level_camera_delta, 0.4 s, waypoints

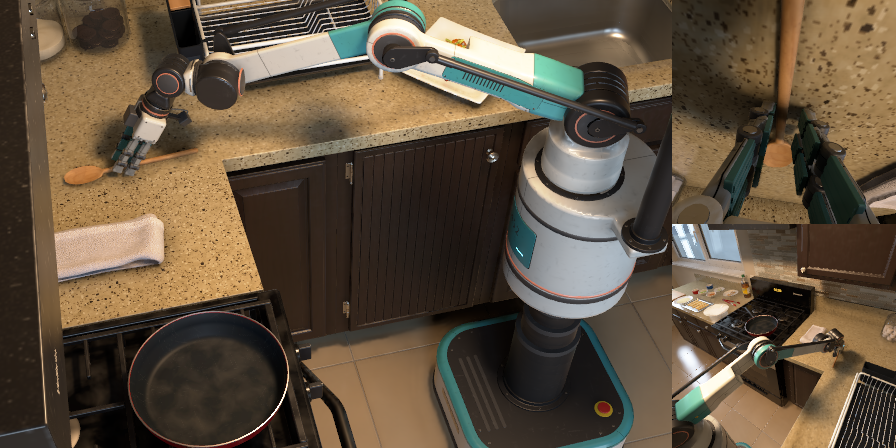R -454 1503 1537, -50 86 -11, 21 0 -98, 26. Camera 2446, 0 74 67, 100 -1 0

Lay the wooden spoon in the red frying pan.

R500500501500500500474
